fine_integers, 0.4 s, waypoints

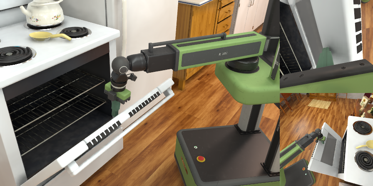R 684 115 685, 11 -11 -99, -70 70 -16, 0. Camera 736 1192 1451, -13 -84 -52, -99 15 1
68416,11524,68501,-11754,28365,-2311,0

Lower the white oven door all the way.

68436,11503,63714,-11745,28345,-2386,293
